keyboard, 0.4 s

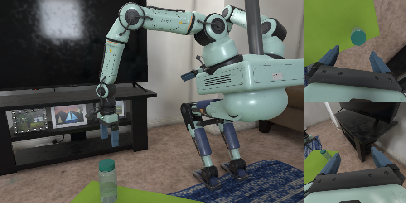R 204 147 1259, -93 38 3, 3 0 100, 94. L -192 361 792, 0 100 0, -61 0 79, 94. Camera 670, 0 23 97, 100 1 0

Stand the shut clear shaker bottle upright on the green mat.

esc
